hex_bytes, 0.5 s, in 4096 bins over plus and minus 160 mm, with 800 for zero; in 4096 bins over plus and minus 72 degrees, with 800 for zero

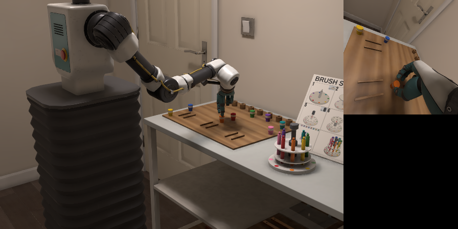R 206 632 1885, 0 100 3, 0 -3 100, 25, tips 15 27 125, 24 67 126, 6 67 125, -10 40 66, -22 39 60. Base. Camera 691, -1 32 95, 100 3 0

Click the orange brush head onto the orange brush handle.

7EF7F38E67F87FA7FFA84800800800800800800800800800800800800800800800800800800
